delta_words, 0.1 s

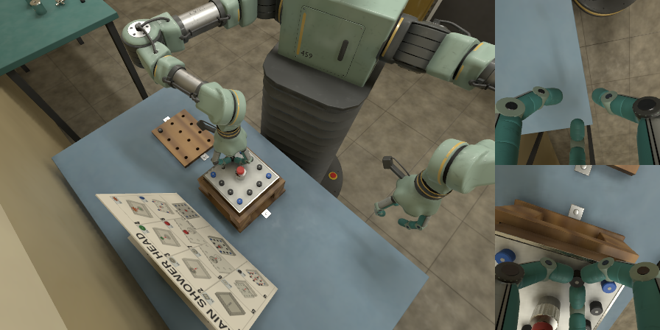R -52 716 409, 0 100 0, 85 0 53, 11, tips 0 -14 132, 11 6 131, -12 7 132. L 354 649 221, 0 100 0, 46 0 89, 39, tips 0 27 146, 24 -14 147, -24 -14 147. Base. Camera 818, -1 88 48, 100 1 0

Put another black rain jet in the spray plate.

R down 2 ccw 5 close 11t500505497i495498497m506496496 L right 0 open 1t500500500i500500500m500499500 B500500500
